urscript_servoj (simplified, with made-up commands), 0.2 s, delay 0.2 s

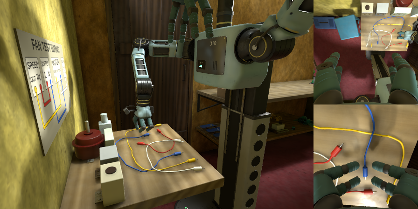R joints 99 29 -129 112 -101 54 -11, 398 -103 26, 7 1 -100, 12 -99 0, 22, tips 19 -19 109, 19 19 109, -19 19 109, -19 -19 109. L joints -7 133 41 113 -39 95 -45, 346 224 424, 0 0 -100, 0 -100 0, 112, tips 19 66 131, 19 -66 131, -19 -66 131, -19 66 131. Torso joints 712. Base. Camera 576 640 376, -31 -91 -27, -94 33 -2
right: servoj([1.7266, 0.4978, -2.2458, 1.9556, -1.7579, 0.9489, -0.2005])
right: rq_move(204)
right: set_thumb([0.019, -0.019, 0.109])
right: set_index([0.019, 0.019, 0.109])
right: set_middle([-0.019, 0.019, 0.109])
right: set_ring([-0.019, -0.019, 0.109])
left: servoj([-0.1225, 2.3295, 0.7155, 1.9730, -0.6764, 1.6528, -0.7916])
left: rq_move(0)
left: set_thumb([0.019, 0.066, 0.131])
left: set_index([0.019, -0.066, 0.131])
left: set_middle([-0.019, -0.066, 0.131])
left: set_ring([-0.019, 0.066, 0.131])
set_torso([0.712])
set_base([0.000, 0.000, 0.0000])

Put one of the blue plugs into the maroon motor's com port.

right: servoj([1.6209, 0.4954, -2.2161, 1.8980, -1.8311, 0.9545, -0.2099])
right: set_thumb([0.019, -0.019, 0.110])
right: set_index([0.019, 0.020, 0.109])
left: servoj([-0.1222, 2.3297, 0.7159, 1.9721, -0.6759, 1.6537, -0.7919])
set_base([0.000, 0.000, 0.0001])
